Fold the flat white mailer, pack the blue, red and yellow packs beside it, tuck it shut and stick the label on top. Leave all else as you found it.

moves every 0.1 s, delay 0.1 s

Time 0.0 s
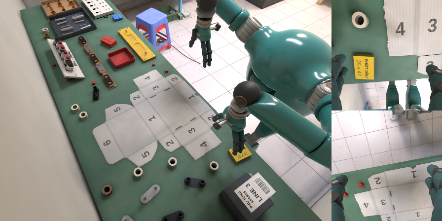C555 R533646433501600500541500409126t500425646i512574647m488574647e536603507 L552662338501600500459501591126t500575645i512426647m488426647e610617294

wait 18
R500498500t500501500i500499500m500499500 L500498500t500499500i500501500m500501500
R500486500t500509500i500491500m500491500 L500485500t500491500i500509500m500509500
R500475500t500512500i500488500m500488500 L500474500t500488500i500512500m500512500
R501480500t500511500i500489500m500489500 L500481500t500489500i500511500m500511500
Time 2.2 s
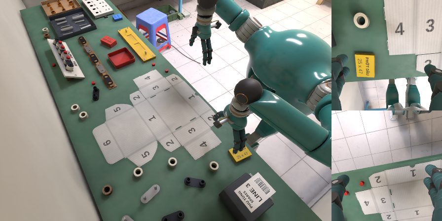C555 R533640433501600500541499409115t500433646i512566647m488566647e536602507 L552656338501600500459501591116t500567646i512434647m488434647e609615295

Rt500508499i500490499m500490499 Lt500492500i500511500m500511500
Rt500507500i500489500m500489500 L500500500t500493500i500511500m500511500
Rt500506500i500489500m500489500 L500500500t500494500i500511500m500511500
Rt500506500i500488500m500488500 Lt500494500i500511500m500511500
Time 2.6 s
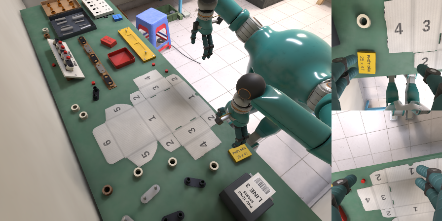C555 R534638433501600500541500409093t500442646i512553647m488553647e537601506 L552654338501600500459501591093t500558646i512447647m488447647e609614295

R500499500t500507499i500489496m500489496 L500498500t500494500i500511497m500511497
R500494500t500508500i500489492m500489492e496501498 L500493500t500493500i500511493m500511493e498501500
R500486500500500501500t500508500i500487485m500487485e493499497 L500486500t500492500i500512487m500512487e496499500
R500480501t500509497i500488487m500488487e492495496 L500481500t500491497i500512486m500512486e496494500
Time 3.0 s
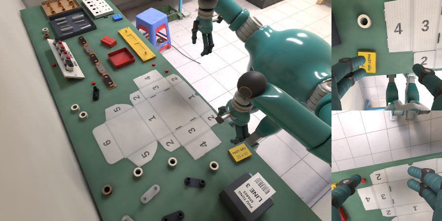C555 R534635433500600500541500409069t500451646i512537639m488537639e535601505 L552651338501600499459501591071t500550646i512462640m488462640e608614295

R500475500t500509494i500489492m500489492e494490496 L501476501500500501500t500491494i500511491m500511491e497488502
R500474500t500509490i500491497m500491497e496487495 L501474500t500491491i500510496m500510496e498486503
R501476500500500501500t500512486i500496499m500496499e498486497 L501476500t500490488i500507499m500507499e499484503
R501479500t500511490i500496500m500496500e499485498 L500479500t500489489i500505499m500505499e500483503
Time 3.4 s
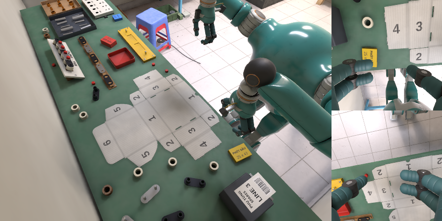C555 R534624434499600499541500409044t500464636i512525631m488525631e533596503 L552640338500600499459500591046t500537637i512474631m488474631e608608296

R501479501t500508494e501483499 L500479500499500500500t500491492e501481503
R500478501t500506498i500498500m500498500e502483499 L500478500t500493497e502481504
R500482500500500500500t500505500e501485499 L501481501500500501500t500494499e502484503
R501481500t500496502i500498499m500498499e502483500 L501481500t500505504i500502500m500502500e504482503
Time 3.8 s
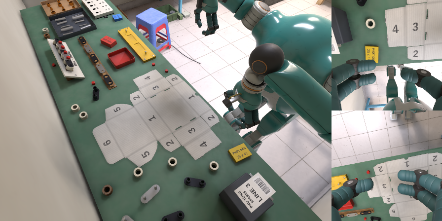C555 R534615434499600499541500409033t500473629i512524631m488524631e534589503 L552630338499600499459501591033t500527629i512477630m488477630e608600298

R501478500500500501500t500502500i500499500m500499500e505480501 L500479500t500497500i500501500m500501500e505478506
R501478500e506480500 L500479500e505476507
R500482500e505483500 L500482500i500499500m500499500e505480506
R499485500e504487499 L500485500e504484507
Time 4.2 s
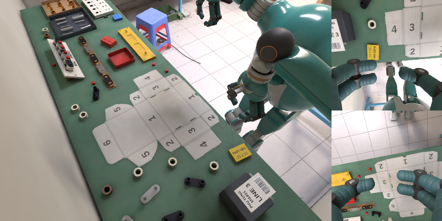C555 R535606434498600499541500409031t500475630i512523631m488523631e536580503 L553621338499600499459501591030t500525630i512478630m488478630e610591300

R499483500t500501500e506487499 L500484500e506482509
R499486499500500499500e508487499 L499487500500500499500e508481511
R498495499e506494498 L498496499e506488510
R496504499501500498500e499505496 L498505499501500498500e501500505
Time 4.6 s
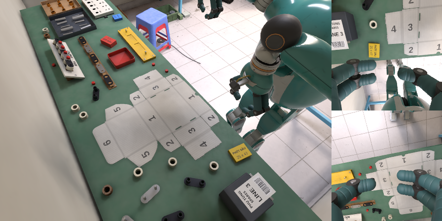C555 R534600434499600499541499409030t500475630i512523631m488523631e539575502 L552616338500600499459501591030t500524630i512477631m488477631e613583304

Re496507496 L498507499
hold
hold
hold
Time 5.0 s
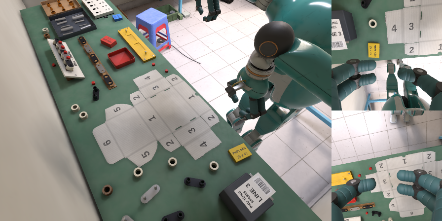C555 R533602433501600500541500409030t500476630i512523631m488523631e537577501 L552618338501600500459501591030t500524630i512477631m488477631e612585304

hold
B501497502
B503491505
B504485508
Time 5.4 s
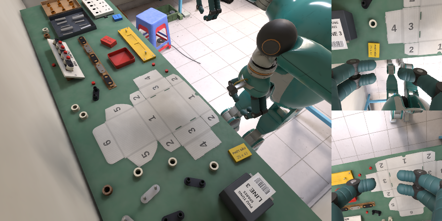C555 R533602433501600500542500409030t500476630i512523631m488523631e536577501 L552618338501600500458500591030t500524630i512477631m488477631e612585305

B506479511
B508474514
B509471517
R499500500 B509468518
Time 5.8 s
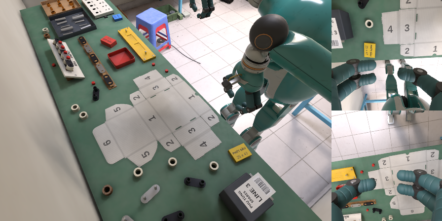C555 R525602438501600500545500411030t500476630i512523631m488523631e526577505 L548618343501600500454501589030t500524630i512477631m488477631e610585313

B510466519
B511465520
B511466520
B510468518
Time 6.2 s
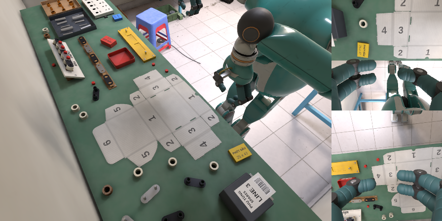C555 R514602443501600500550500414030t500476630i512523631m488523631e511577510 L542617350501600500449501586030t500524630i512477631m488477631e606585323

B509470517
B508474515
B506478512
B504483509
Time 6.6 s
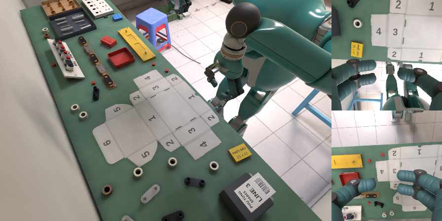C555 R505602446501600500554500416030t500476630i512523631m488523631e499577513 L538617354501600500445501584030t500524630i512477631m488477631e603585330

B503489506
hold
hold
hold
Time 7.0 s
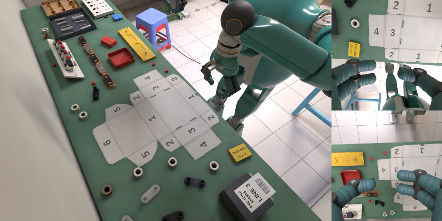C555 R503602447501600500555500417030t500476630i512523631m488523631e496577514 L537617355501600500444501583030t500524630i512477631m488477631e602585332

hold
hold
hold
hold
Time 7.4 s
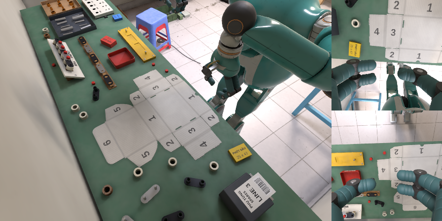C555 R503602447501600500555500417030t500476630i512523631m488523631e496577514 L537617355501600500445501583030t500524630i512477631m488477631e602585332

hold
L496506497501500501500e501498500
L490513494e501496500
L482523489503500502500e499498501
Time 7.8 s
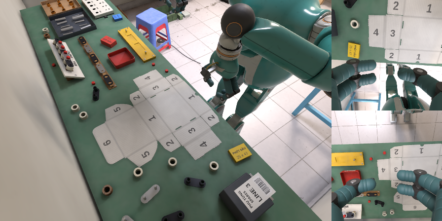C555 R503602447501600500555500417030t500476630i512523631m488523631e496577514 L535620354500600501445499583030t500524630i512477631m488477631e602584332

L476532485504500503500e495508501
L472537482505500504500e491517501
L470542481505500504500
L470541481505500504500
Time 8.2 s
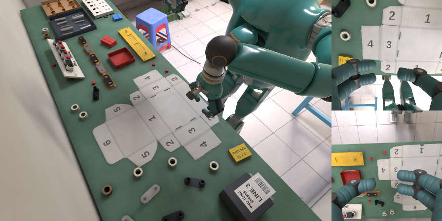C555 R503602446501600500555500417030t500476630i512523631m488523631e496577514 L523636347496600509445491583030t500524630i512477631m488477631e598590333

L470539481504501504500
L471538482504500504500
L473536484504500504500
L480527487503500503500
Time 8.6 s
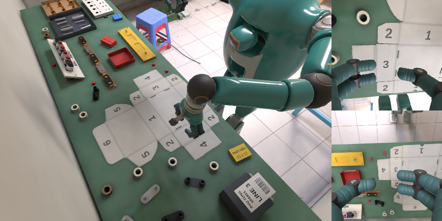C555 R503602447501600500555500417030t500476630i512523631m488523631e496577514 L510653339491598516446482582030t500524630i512477631m488477631e589600338

L488517492501500502500
L494507497500500502500
hold
L500500500
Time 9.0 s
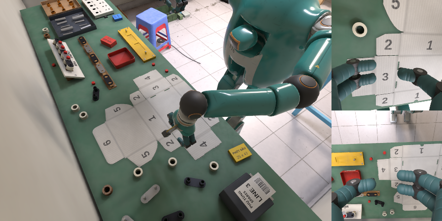C555 R503601447501600500555500417030t500476630i512523631m488523631e496577514 L507657337488598517446479582030t500524630i512477631m488477631e587603340

hold
hold
R500501499
R499501498499500500500
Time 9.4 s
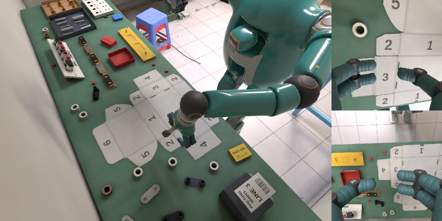C555 R503602446501600500555500417030t500476630i512523631m488523631e496577514 L507657337488598517446479582030t500524630i512477631m488477631e587603339

R498502495498499500500
R496504492497498500500e500500501
R495505489496498500500e500500501
R494506488494498500500e500501501
